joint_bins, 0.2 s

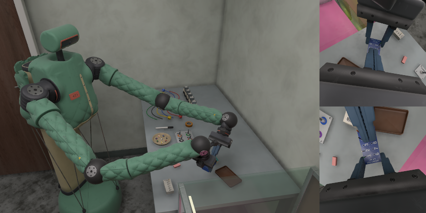R joints 62 15 -45 66 -118 92 -42, 1004 -46 121, 9 35 -93, 98 -22 1, 40. L joints 67 10 -41 49 -93 92 -74, 1022 5 160, -15 -69 -70, -98 22 0, 0. Torso joints 689. Camera 1194 -897 988, -40 76 -51, 89 45 -3

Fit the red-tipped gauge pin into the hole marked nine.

128 128 128 128 128 128 128 69 127 128 128 128 128 127 127 0 128
